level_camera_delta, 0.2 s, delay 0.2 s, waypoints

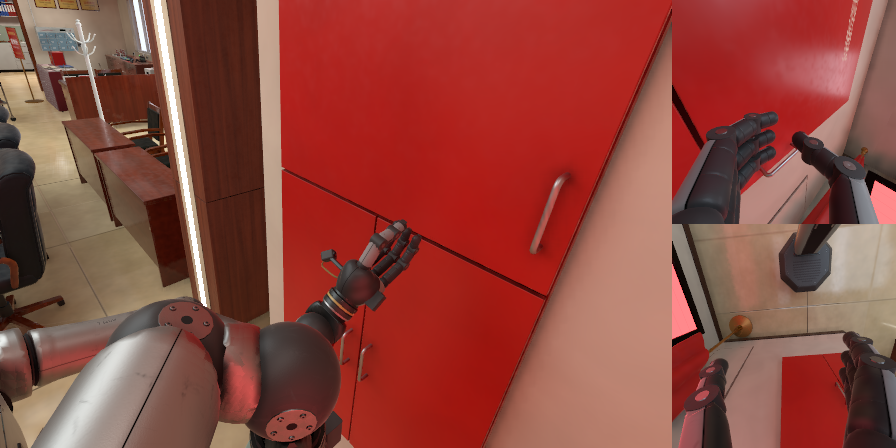R -21 454 175, 1 100 1, -68 0 73, 126, tips 0 -75 145, 23 74 147, 0 74 147, -23 74 147. L 131 310 542, 61 -70 37, -43 -69 -58, 18, tips 0 18 145, 23 -16 147, 0 -18 147, -23 -16 147. Camera 1879, 3 48 88, 100 -6 0

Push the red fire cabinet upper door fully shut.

R502500501499499501500 L465512470500501500534t500518500i500481500m500483500r500481500
